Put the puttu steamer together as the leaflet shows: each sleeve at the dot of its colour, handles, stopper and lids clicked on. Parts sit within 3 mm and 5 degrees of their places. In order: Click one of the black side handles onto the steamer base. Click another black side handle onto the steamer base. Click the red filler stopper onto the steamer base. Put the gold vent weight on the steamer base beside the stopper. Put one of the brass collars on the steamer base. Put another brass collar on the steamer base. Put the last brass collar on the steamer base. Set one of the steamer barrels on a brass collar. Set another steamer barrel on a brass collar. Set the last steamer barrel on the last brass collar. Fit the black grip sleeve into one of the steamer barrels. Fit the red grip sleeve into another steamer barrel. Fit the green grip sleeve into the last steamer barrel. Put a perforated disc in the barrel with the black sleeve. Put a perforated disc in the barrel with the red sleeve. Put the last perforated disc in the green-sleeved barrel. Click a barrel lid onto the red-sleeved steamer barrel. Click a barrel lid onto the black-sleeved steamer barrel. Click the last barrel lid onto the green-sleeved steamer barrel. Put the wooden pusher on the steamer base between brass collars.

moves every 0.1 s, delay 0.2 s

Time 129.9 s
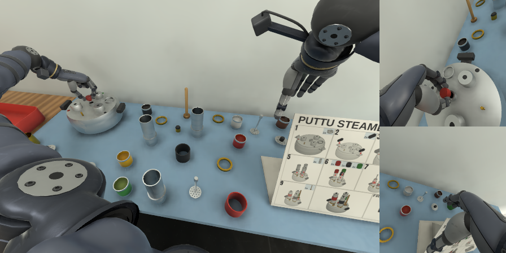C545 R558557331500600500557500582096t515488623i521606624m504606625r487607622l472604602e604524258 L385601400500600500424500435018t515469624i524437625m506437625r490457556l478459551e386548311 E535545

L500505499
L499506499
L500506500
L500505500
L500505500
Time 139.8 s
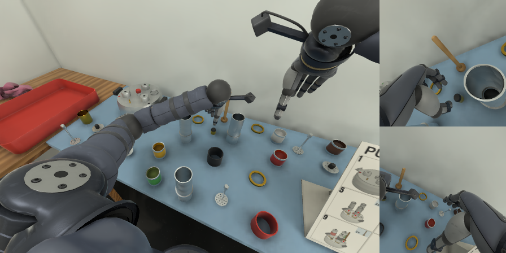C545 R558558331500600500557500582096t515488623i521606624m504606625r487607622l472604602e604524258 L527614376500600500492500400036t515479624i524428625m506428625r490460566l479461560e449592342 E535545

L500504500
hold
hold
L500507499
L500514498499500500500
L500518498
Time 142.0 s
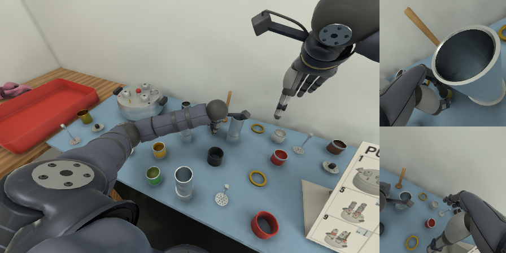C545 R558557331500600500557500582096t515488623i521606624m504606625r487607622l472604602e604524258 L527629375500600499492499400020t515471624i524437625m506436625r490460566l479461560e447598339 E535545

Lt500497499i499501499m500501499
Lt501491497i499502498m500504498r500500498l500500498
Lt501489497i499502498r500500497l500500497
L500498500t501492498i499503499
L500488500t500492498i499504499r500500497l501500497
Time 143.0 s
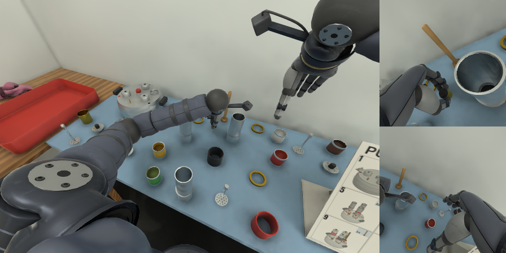C545 R558557331500600500557500582096t515488623i521606624m504606625r487607622l472604602e604524258 L526617376500600500491500400016t515470624i523439625m506437625r491460561l479461555e447595340 E535545

L458468512500506500500t501488497l500499498
L454473513500507500500i499506498m499507497r499499498
L451478513500507500500
L450482513500508500500l500499499
L449485514500508500500r500499499
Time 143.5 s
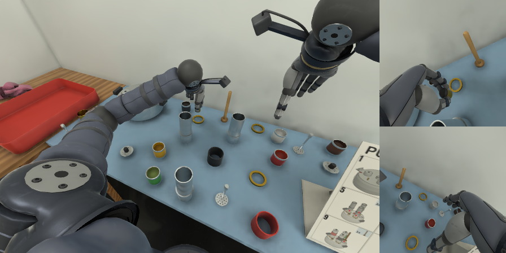C545 R558557331500600500557500582096t515488623i521606624m504606625r487607622l472604602e604524258 L506599381500600500480500402015t515469624i524440625m506438625r490460557l479459552e431584342 E535545

L449487515500508500500
L448490515500507500500
L448491514500507500500r500498499
L448493514500508500500
L448494515500508500500
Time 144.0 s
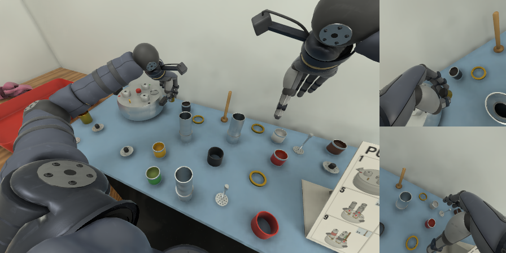C545 R558557331500600500557500582096t515488623i521606624m504606625r487607622l472604602e604524258 L478592389500600500467500406015t515469624i524440625m506438625r490459556l478459551e404570331 E535545

L448496515500508500500
L448498515500508500500e484454473
L448500515500508499500e490470479
L448503515500507499500e493483484
L450510514500507500500
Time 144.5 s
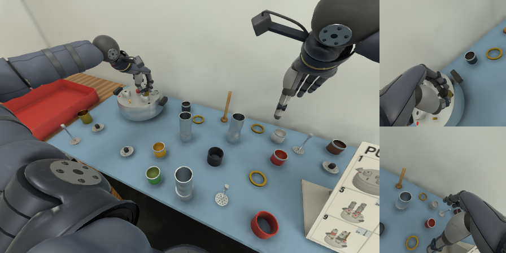C545 R558558331500600500557500582096t515488623i521606624m504606625r487607622l472604602e604524258 L450590397500600500452500412015t515469624i524440625m506438625r490457556l478458551e389544315 E535545

L456514512501507500500
L472518507
L488520503500502501500
L498513500
L501504500
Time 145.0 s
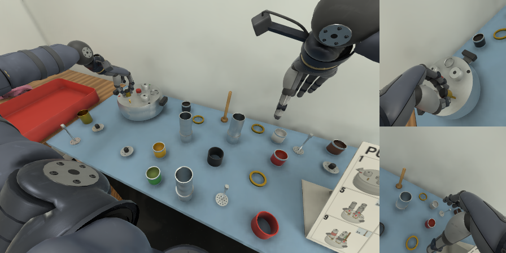C545 R558557331500600500557500582096t515488623i521606624m504606625r487607622l472604602e604524258 L429597403501600500444501417015t515469624i524440625m506438625r490457556l478458551e387540310 E535545

L501500499
hold
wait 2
L500501500
L500503499501500500500
L500505499
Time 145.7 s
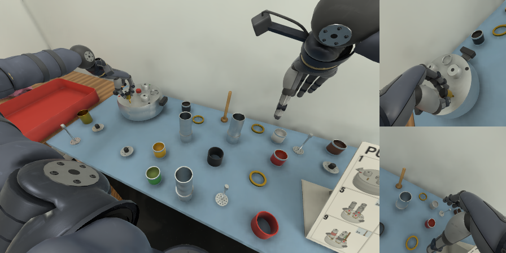C545 R558557331500600500557500582096t515488623i521606624m504606625r487607622l472604602e604524258 L428599403500600500443500418015t515469624i524440625m506438625r490457556l478458551e387541311 E535545

L500505499
L501505499
L501505500
L501505500
L500506500
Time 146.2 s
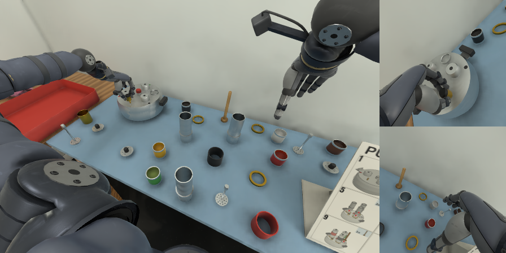C545 R558557331500600500557500582096t515488623i521606624m504606625r487607622l472604602e604524258 L428602403500600501443501418015t515469624i524440625m506438625r490457556l478458551e386541311 E535545

L500505500
L500505499t500488496i498506498m501506498
L500505499
L500505500
hold
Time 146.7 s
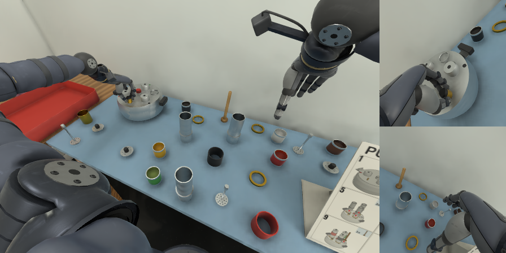C545 R558557331500600500557500582096t515488623i521606624m504606625r487607622l472604602e604524258 L429605403500600501443501418015t515469624i524440625m506438625r490457556l478458551e387541311 E535545

hold
hold
Lt501491498i499505499m500505498
Lt500497499i500502499m500502499
Lt500501500i500499500m500499500
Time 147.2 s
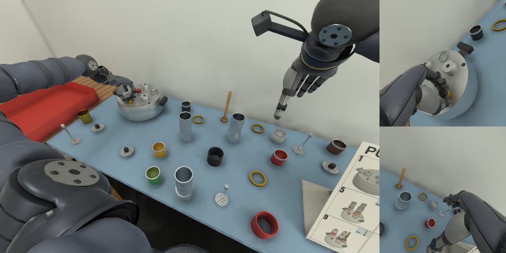C545 R558557331500600500557500582096t515488623i521606624m504606625r487607622l472604602e604524258 L429606403500600501443501418015t514469624i524440625m507438625r490457556l478458551e387542311 E535545

Lt500502500i500498500m500498500
Lt500503500i500496500m500497500
Lt500504500i500496500m500496500
Lt500506500i500491500m500493500r500502504l500500503
Lr500501504l500501503
Lt501503500r500502507l501502506
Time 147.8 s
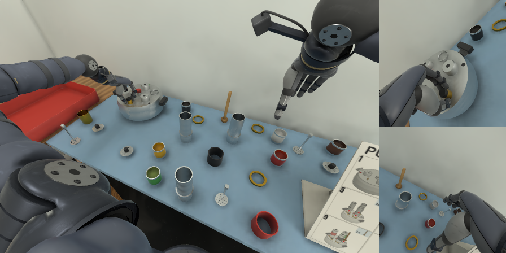C545 R558557331500600500557500582096t515488623i521606624m504606625r487607622l472604602e604524258 L428606403500600501443501418023t514473624i524436625m507434625r490457556l478458551e387542311 E535545

Ll500501504
L500498499r500500504l500500503
L500489499r500500502l500500502
L503479500501501500500r500500502
L515474499501502500500
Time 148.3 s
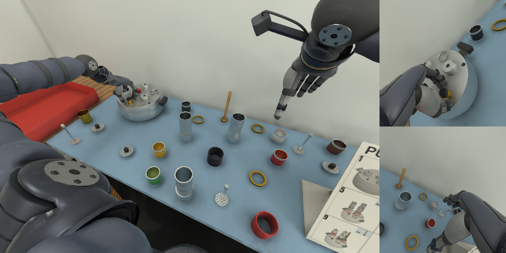C545 R558557331500600500557500582096t515488623i521606624m504606625r487607622l472604602e604524258 L428606403500600501443501418034t515477624i524429625m507428625r490459563l478460557e387542311 E535545

L530476497500503500500r500500502l500500501
L542486497499504500500
L548497497499504500500
L551505496500504500500l501501501
L551508496500505500500
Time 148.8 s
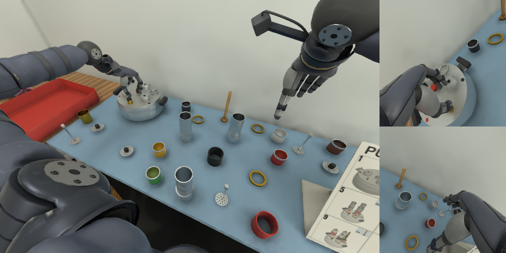C545 R558557332500600500557500582096t515488623i521606624m504606625r487607622l472604602e604524258 L440596402500600501440501420034t515478624i524429625m507428625r490459566l478460559e388543313 E535545

L551510496500505500500
L550512496500505500500
L550514496500505500500
L550515496500505500500
L549516496500504500500
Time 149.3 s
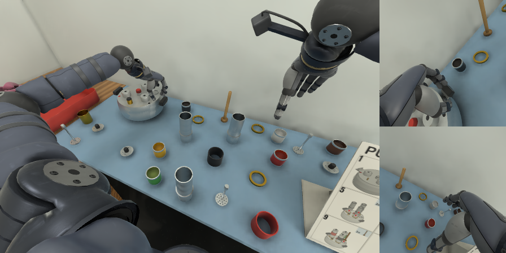C545 R558557331500600500557500582096t515488623i521606624m504606625r487607622l472604602e604524258 L467600400500600501433500426034t515478624i524429625m507428625r490459566l479461560e396561325 E535545

L548517496500504500500
L547520496500504500500
L546522497500505500500e531518514
L543523497500504500500e530517511
L538524497500503500500
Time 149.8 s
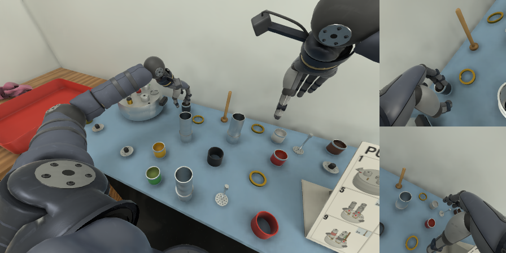C545 R558557331500600500557500582096t515488623i521606624m504606625r487607622l472604602e604524258 L493609398500600500427500431034t515478624i524429625m507428625r490459566l479461560e413577335 E535545

L527523497500502500500
L515518498501502499500
L506510499
hold
L500500500
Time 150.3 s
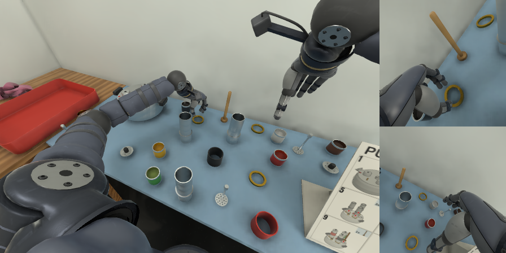C545 R558558331500600500557500582096t515488623i521606624m504606625r487607622l472604602e604524258 L510621397500600500423500436034t515478624i524429625m507428625r490459566l479461560e425585339 E535545

hold
Lt500505500i500495500m500496500
Lt500513500i500487500m500487500
Lt500518500i500483500m500483500
hold
Lt500508500
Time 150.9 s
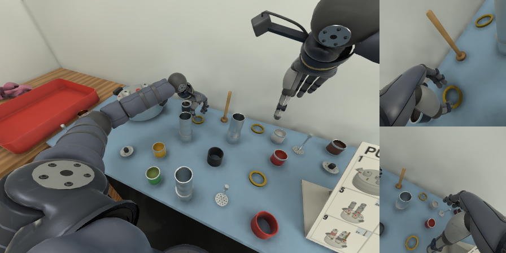C545 R558558331500600500557500582096t515488623i521606624m504606625r487607622l472604602e604524258 L511622397500600500423500436044t515482624i524423625m507424625r490459566l479461560e425586339 E535545

hold
hold
hold
L500501500
L500507501
L500513501499499500500
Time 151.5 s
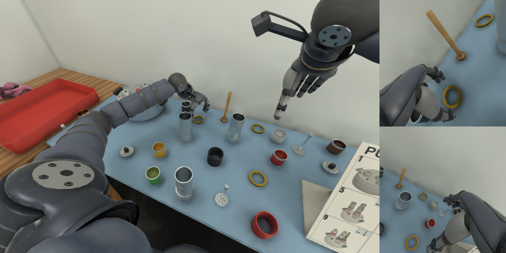C545 R558558331500600500557500582096t515488623i521606624m504606625r487607622l472604602e604524258 L511622397500600500423500436071t515496624i524411625m507411625r490459566l479461560e425586339 E535545

L500517501
L500518500
L500516499501500500500
L500511500
L500506500
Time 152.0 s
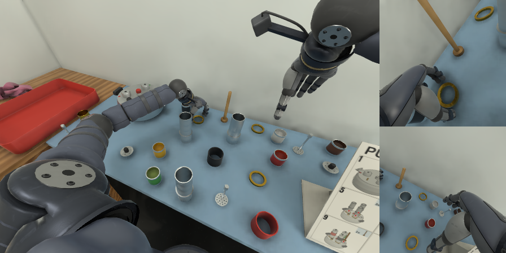C545 R558558331500600500557500582096t515488623i521606624m504606625r487607622l472604602e604524258 L511630397500600500424500435071t515496624i524411625m507411625r490459566l479461560e426588338 E535545

hold
Lm499499500
Lm499498500
Lt500494500i499505500m500504500
Lm500505500
Li500505500
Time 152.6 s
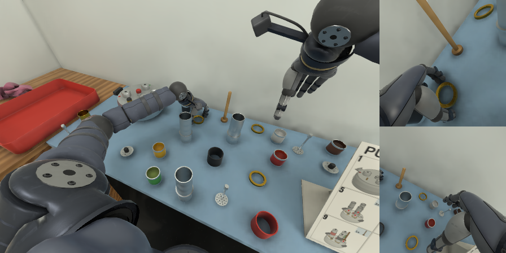C545 R558558332500600500557500582096t515488623i521606624m504606625r487607622l472604602e604524258 L511631398500600501424501435071t515497624i524411625m506411625r490459566l479461560e426589338 E535545

L499504500t500494500i500505500m500505500
Lt500493500i500505500m500505500
Li500505500
Lt500494500i500505500m500504500
Lt500493500i500505500m500504500
